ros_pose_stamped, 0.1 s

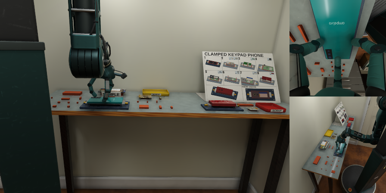R 237 241 50, -14 13 -98, -93 -35 8, 63, tips 0 -45 152, 40 23 152, -24 14 148. Base. Camera -163 -530 296, 64 72 -28, 75 -66 3
pose: {position: {x: 0.2373, y: 0.2409, z: 0.0504}, orientation: {x: -0.815, y: 0.571, z: 0.094, w: 0.014}}
gripper: {position: 0.0625}
thumb: {thumb_x: 0.0000, thumb_y: -0.0454, thumb_z: 0.1517}
index: {index_x: 0.0398, index_y: 0.0230, index_z: 0.1515}
middle: {middle_x: -0.0237, middle_y: 0.0137, middle_z: 0.1481}
base: {forward: 0.0000, left: 0.0000, turn_left: 0.000}

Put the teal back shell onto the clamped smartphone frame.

pose: {position: {x: 0.2368, y: 0.2420, z: 0.0493}, orientation: {x: -0.811, y: 0.577, z: 0.093, w: 0.014}}
gripper: {position: 0.0482}
thumb: {thumb_x: 0.0000, thumb_y: -0.0324, thumb_z: 0.1487}
index: {index_x: 0.0228, index_y: 0.0155, index_z: 0.1475}
middle: {middle_x: -0.0247, middle_y: 0.0147, middle_z: 0.1482}
base: {forward: 0.0001, left: 0.0000, turn_left: 0.000}
